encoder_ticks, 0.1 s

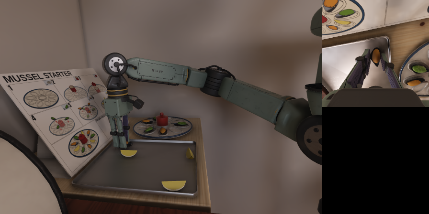R joints 56 104 -79 87 -76 102 -136, 761 -105 28, 0 0 -100, -19 -98 0, 27. Torso joints 582. Base. Camera 527 411 270, 18 -95 -24, -98 -18 -5
2684,3230,1149,3033,1179,3206,503,27,582,0,0,2048

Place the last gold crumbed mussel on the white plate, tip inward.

2683,3235,1153,3028,1182,3210,502,25,582,0,0,2048
